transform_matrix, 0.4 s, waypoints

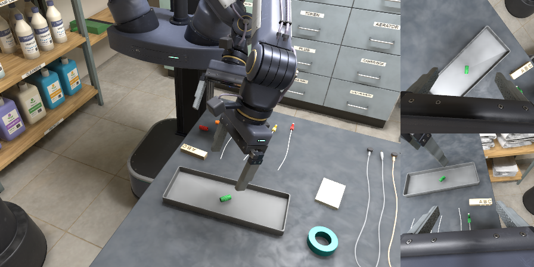R 453 309 895, 75 -5 -66, -7 -100 -1, 110. L 633 391 901, 21 -22 -95, -74 -67 -1, 110. Camera 1110 507 1399, -71 -27 -65, -35 94 0
right matrix: 0.659 -0.075 0.748 0.453 -0.054 -0.997 -0.053 0.309 0.750 -0.006 -0.661 0.895; gripper: 0.110
left matrix: 0.638 -0.740 0.212 0.633 -0.705 -0.673 -0.223 0.391 0.308 -0.007 -0.951 0.901; gripper: 0.110

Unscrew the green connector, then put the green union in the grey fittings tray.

done
